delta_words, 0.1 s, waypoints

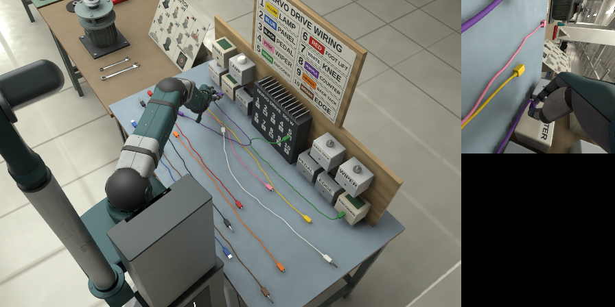R -54 1301 1286, 67 59 44, -53 -2 85, 3, tips 14 33 124, 16 59 125, 7 45 63. Base. Camera 2158, 0 80 59, 100 0 0

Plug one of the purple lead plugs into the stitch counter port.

R left 8 up 1 near 6 tipaway 0 close 3t503517495i503485494m500500500 B500500501
